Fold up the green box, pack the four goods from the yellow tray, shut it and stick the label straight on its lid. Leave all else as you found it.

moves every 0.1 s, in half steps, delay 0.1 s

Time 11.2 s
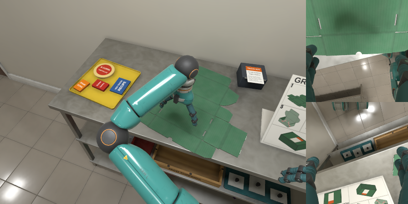C552 R607638280500600500422500563126t500425646i512574647m488574647e670606251 L526661358500600500579500439126t500575645i512426647m488426647e474630314

hold
R500496500e499504506 L500496500
R500486500e496510517 L500486500e501500506
R498472500e492508525 L500472500e502494509
R498462500e489496520 L500460500502500500500e502480507
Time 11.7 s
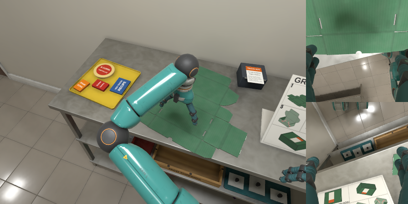C552 R607635280500600500422500563126t500425646i512574647m488574647e670607252 L526658358500600500579500439126t500575645i512426647m488426647e474630315

R499450498502500499500e487480511 L499448498502500500500e504474507
R500450498e489468502 L499448498e504472507
R500454498e493462496 L500454500e503466503
R498462500e496460493 L500462500500500500500e500464500
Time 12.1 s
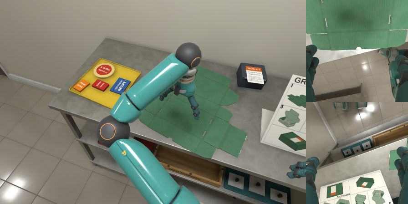C552 R607625279500600501422500563126t500425646i512574647m488574647e667603255 L526648358500600501579500439126t500575645i512426647m488426647e475625316

R498460500e496458491 L500460500e497460497
R499458498e496456491 L498456500500500498500e497454495
R499452498e495452488 L499450498e498448493
R498454500502500499500e493452486 L500452498502500500500e498446491
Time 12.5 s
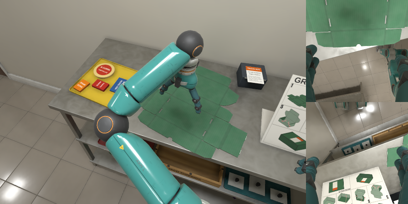C552 R606616279501600501422500562126t500425646i512574647m488574647e666594253 L526639358501600501579500439126t500575645i512426647m488426647e475616316

R500458500e493456486 L500458500502500500500e498448491
R500464498e495462486 L498466500e496452491
R498462500e494460484 L500460500e497446489
R498460500e490458481 L500458498e497438485
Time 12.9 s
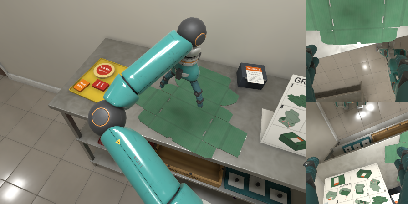C552 R606607279501600502422500563126t500425646i512574647m488574647e665585250 L526630358501600501579500439126t500575645i512426647m488426647e474605314

R500462500e491462479 L500462498e496436483
R502466500e491464477 L500466500e498432481
R501470502498500501500e490466475 L500470502e502424476
R503482505e489472470 L501482502498500501500e505414470
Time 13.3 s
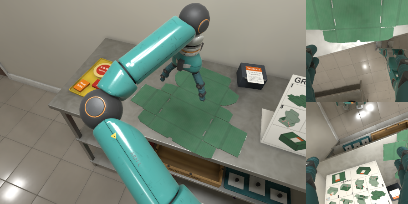C552 R606598279501600502422500563126t500425646i512574647m488574647e663576246 L526621358501600501579500439126t500575645i512426647m488426647e474591311

R504498507498500501500e494490482 L501498504497500503500e511436480
R506506508498500501500 L503504505
L501510504
hold
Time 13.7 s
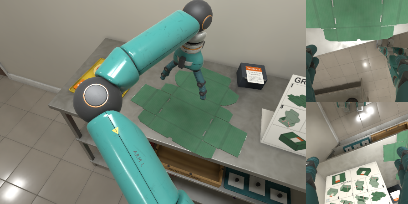C552 R607599280499600499422500563126t500425646i512574647m488574647e662574242 L527621358499600499579501439126t500575645i512426647m488426647e476577307

hold
hold
hold
hold
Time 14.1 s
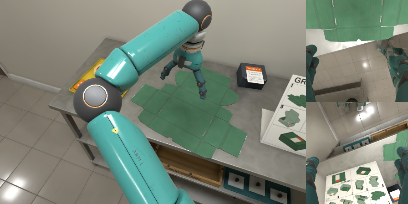C552 R607598280500600499422500562126t500425646i512574647m488574647e662574242 L526621358500600500579500439126t500575645i512426647m488426647e476578307

hold
hold
hold
hold
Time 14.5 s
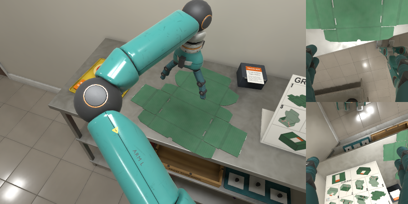C552 R607598280500600499422500563126t500425646i512574647m488574647e662573242 L526621359500600500579500439126t500575645i512426647m488426647e476578307

B500501501
B499504502
B498508505
B497512507
B497517510
